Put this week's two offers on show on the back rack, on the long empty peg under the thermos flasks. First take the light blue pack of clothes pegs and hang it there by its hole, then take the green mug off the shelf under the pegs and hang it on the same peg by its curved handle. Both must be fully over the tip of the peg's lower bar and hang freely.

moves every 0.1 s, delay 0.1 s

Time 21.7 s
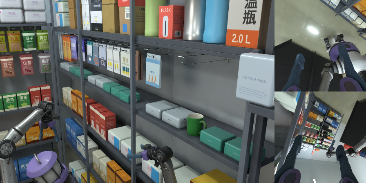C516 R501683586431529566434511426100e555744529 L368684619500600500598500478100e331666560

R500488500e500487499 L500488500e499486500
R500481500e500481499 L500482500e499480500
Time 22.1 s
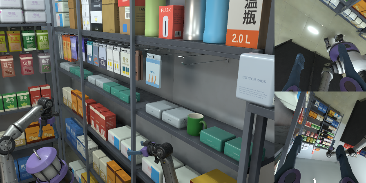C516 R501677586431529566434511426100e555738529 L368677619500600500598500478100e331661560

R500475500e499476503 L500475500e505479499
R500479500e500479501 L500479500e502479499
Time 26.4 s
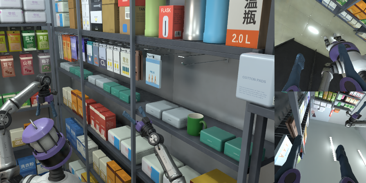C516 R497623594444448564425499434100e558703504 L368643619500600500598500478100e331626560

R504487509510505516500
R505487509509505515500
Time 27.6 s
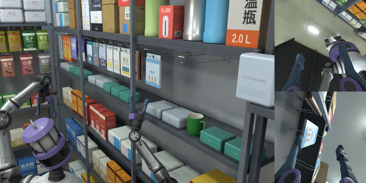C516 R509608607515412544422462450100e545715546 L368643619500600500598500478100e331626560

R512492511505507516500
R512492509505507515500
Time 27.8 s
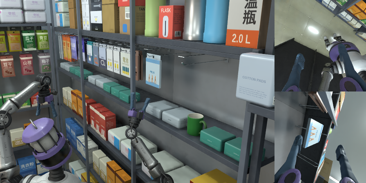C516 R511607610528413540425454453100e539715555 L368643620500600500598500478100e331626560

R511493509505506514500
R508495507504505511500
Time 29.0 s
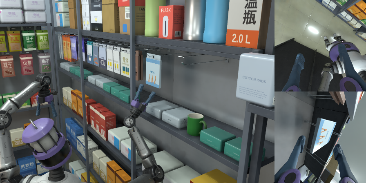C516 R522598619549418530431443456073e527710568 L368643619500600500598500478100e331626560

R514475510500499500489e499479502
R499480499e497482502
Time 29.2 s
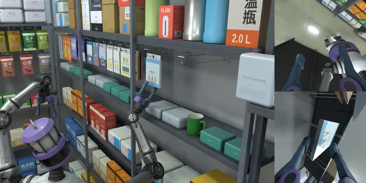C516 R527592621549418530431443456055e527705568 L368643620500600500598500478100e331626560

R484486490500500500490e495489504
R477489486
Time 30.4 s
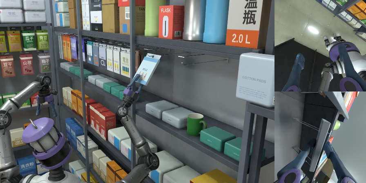C516 R511580611549418531431442456025e520693573 L368643619500600500598500478100e330626560

hold
hold
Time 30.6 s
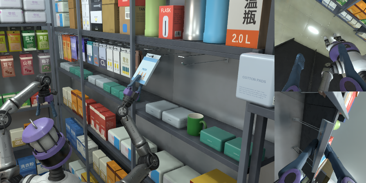C516 R511580611549418531431442456013e520693573 L368643619500600500598500478100e330626560

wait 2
R494499496
R489497493500499500500
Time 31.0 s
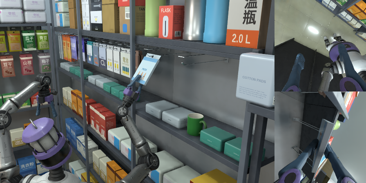C516 R511580611549418531431443456012e521693573 L368643619500600500598500478100e330626560

R486497491
R487497491
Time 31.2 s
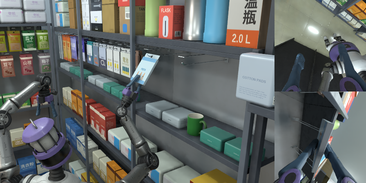C516 R509580610549418531431442456012e520693573 L368643620500600500598500478100e330626560

R488495492
R488491493
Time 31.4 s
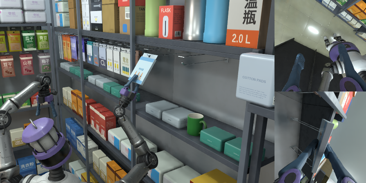C516 R506579608548418531431442456012e519692574 L368643619500600500598500478100e330626560

R487490492
R485491490
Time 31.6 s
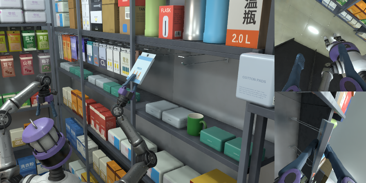C516 R503577606548418531431442456012e517690574 L368643620500600500598500478100e330626560

R483494483
R484497474
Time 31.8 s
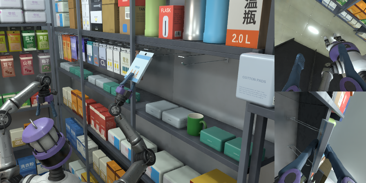C516 R500575604548418531431442456012e515688575 L368643619500600500598500478100e330626560

R500500464
R519501457e523500486
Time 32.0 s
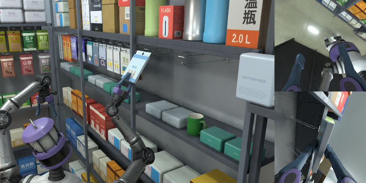C516 R496575599548418531431442456012e514686575 L368643620500600500598500478100e330626560

R529501455
R531500454
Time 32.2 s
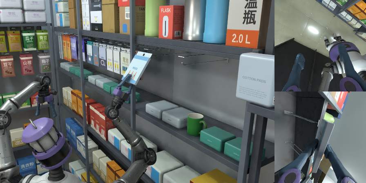C516 R500575590548418532431442456012e519686573 L368643620500600500598500478100e330626560

R528500455
R527501455
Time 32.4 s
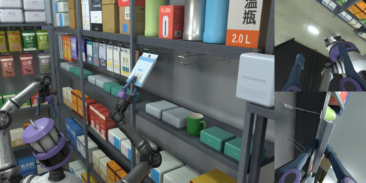C516 R507575579548418532431442456012e525686568 L369643619500600500598500478100e331626560

R528501455
R529501455
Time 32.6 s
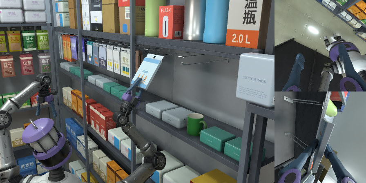C516 R513575570548418531431443456012e530686564 L368643620500600500598500478100e331626560

R529500455
R528500455
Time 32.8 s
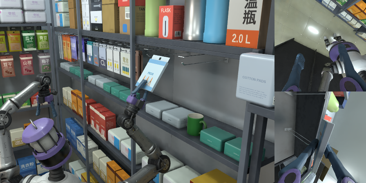C516 R521576557548418531431443456012e538686556 L368643619500600500598500478100e331626560

R528501458
R528501465501501500500
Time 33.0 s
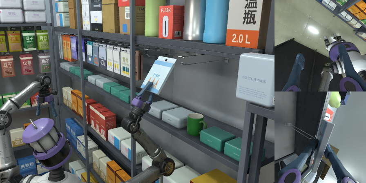C516 R526576550548418531431443456012e540686553 L368643619500600500598500478100e331626560

R524500483
R519500501
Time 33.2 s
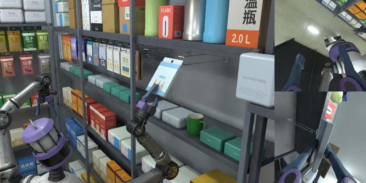C516 R532576541548418531431443456012e545687547 L368643619500600500598500478100e331626560

R510500506
R503500503
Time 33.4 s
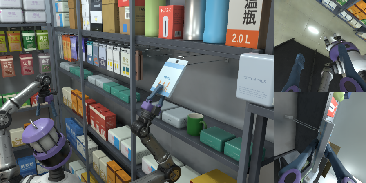C516 R536576541548418530431443456012e546689545 L368643619500600500598500478100e331626560

hold
hold
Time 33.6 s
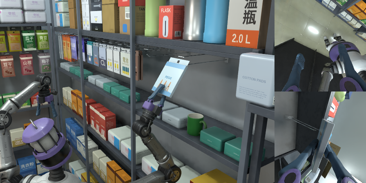C516 R537576542548418530431443456012e546690545 L368643620500600500598500478100e331626560

R506501503
R511503507499499500500
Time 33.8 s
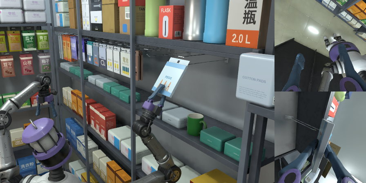C516 R537576542548418530431443456012e546690545 L368643619500600500598500478100e331626560

R513505507
R511507505
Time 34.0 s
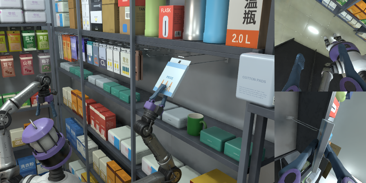C516 R539576543548418531431443456012e547692545 L368643620500600500598500478100e331626560

R509508505
R510508506
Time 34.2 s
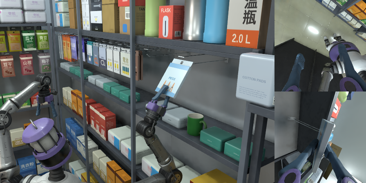C516 R542578544548418531431443456012e548695544 L368643619500600500598500478100e331626560

R514506510
R519503512
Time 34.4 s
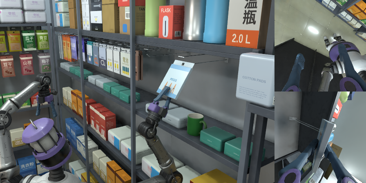C516 R544580546548418531431443456012e548698543 L368643619500600500598500478100e331626560

R525501515
R529501518
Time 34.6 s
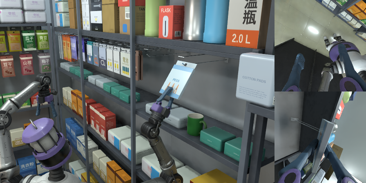C516 R548581548548418531431443456012e549700542 L368643619500600500598500478100e331626560

R530500519
R530500518
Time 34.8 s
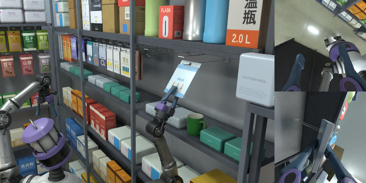C516 R554581552548418531431443456012e549703542 L368643619500600500598500478100e331626560

R525501515
R517502511
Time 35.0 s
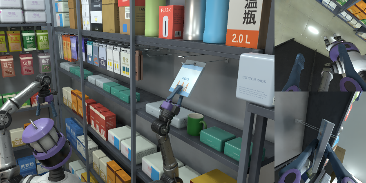C516 R561581557548418531431443456012e549705542 L368643620500600500598500478100e331626560

R508501506
R502500502
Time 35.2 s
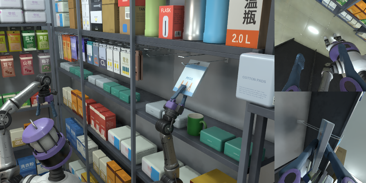C516 R565581559548418531431443456012e549706542 L368643619500600500598500478100e331626560

hold
hold
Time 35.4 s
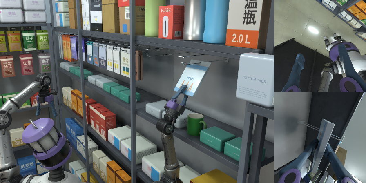C516 R566581560548418531431443456012e549706542 L368643619500600500598500478100e331626560

R500500500500500500533
hold
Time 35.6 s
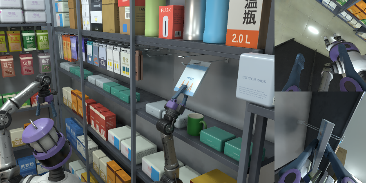C516 R566581560548418531431442456012e549706542 L368643619500600500598500478100e331626560

hold
hold
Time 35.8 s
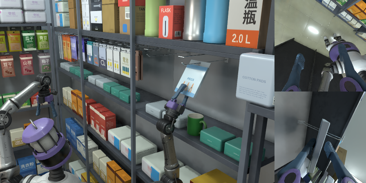C516 R566581560548418531431442456039e549706542 L368643619500600500598500478100e331626560

hold
hold
R503501501499500501512
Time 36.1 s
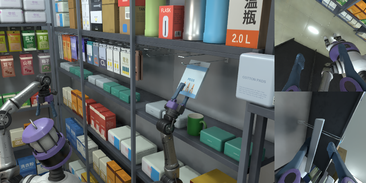C516 R566581560548418531431443456045e549706542 L368643619500600500598500478100e331626560

R507504504498500504500e498500504
R512507508496500507519
